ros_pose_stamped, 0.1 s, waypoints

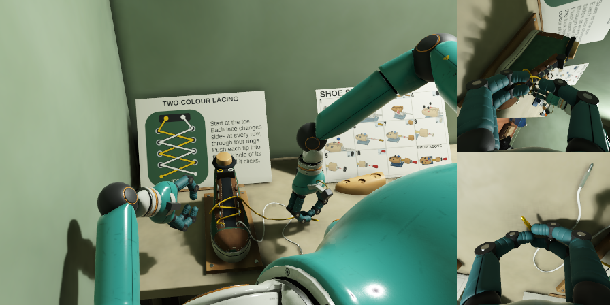R 483 -226 24, 1 0 -100, 4 100 0, 0, tips 0 -8 130, 12 5 131, -12 2 131. L 566 52 129, 37 -78 -50, 28 -42 86, 12, tips 0 15 130, 12 -14 131, -12 -14 130. Base. Camera -125 320 613, 79 -42 -44, -49 -87 -5
right_pose: {position: {x: 0.4829, y: -0.2263, z: 0.0242}, orientation: {x: 0.021, y: 1.000, z: -0.002, w: 0.006}}
right_gripper: {position: 0.0000}
right_thumb: {thumb_x: 0.0000, thumb_y: -0.0082, thumb_z: 0.1296}
right_index: {index_x: 0.0115, index_y: 0.0049, index_z: 0.1309}
right_middle: {middle_x: -0.0115, middle_y: 0.0022, middle_z: 0.1307}
left_pose: {position: {x: 0.5660, y: 0.0518, z: 0.1290}, orientation: {x: 0.839, y: 0.219, z: 0.093, w: 0.490}}
left_gripper: {position: 0.0125}
left_thumb: {thumb_x: 0.0000, thumb_y: 0.0153, thumb_z: 0.1297}
left_index: {index_x: 0.0115, index_y: -0.0143, index_z: 0.1307}
left_middle: {middle_x: -0.0115, middle_y: -0.0141, middle_z: 0.1304}
base: {forward: 0.0000, left: 0.0000, turn_left: 0.000}

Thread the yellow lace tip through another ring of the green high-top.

right_pose: {position: {x: 0.4839, y: -0.2228, z: 0.0422}, orientation: {x: 0.022, y: 1.000, z: -0.002, w: 0.006}}
right_thumb: {thumb_x: 0.0000, thumb_y: -0.0060, thumb_z: 0.1285}
right_index: {index_x: 0.0115, index_y: 0.0029, index_z: 0.1298}
right_middle: {middle_x: -0.0115, middle_y: 0.0001, middle_z: 0.1296}
left_pose: {position: {x: 0.5663, y: 0.0517, z: 0.1286}, orientation: {x: 0.839, y: 0.216, z: 0.096, w: 0.489}}
left_gripper: {position: 0.0134}
left_thumb: {thumb_x: 0.0000, thumb_y: 0.0159, thumb_z: 0.1291}
left_index: {index_x: 0.0115, index_y: -0.0144, index_z: 0.1306}
left_middle: {middle_x: -0.0115, middle_y: -0.0134, middle_z: 0.1304}
base: {forward: -0.0003, left: -0.0001, turn_left: 0.000}
